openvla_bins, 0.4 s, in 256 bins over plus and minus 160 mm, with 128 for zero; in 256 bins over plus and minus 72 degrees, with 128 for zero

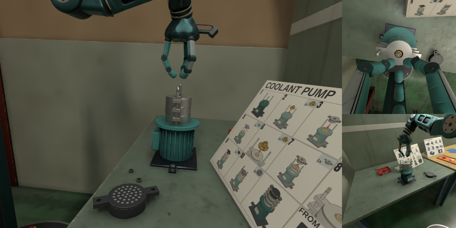R 27 -122 581, -4 97 23, -44 19 -88, 19, tips 0 -18 153, 16 9 153, -16 9 153. Base. Camera 287, 5 -97 -23

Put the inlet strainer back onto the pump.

128 127 128 128 128 128 51 128 119 130 135 132 130 120 133 130 128 128 128
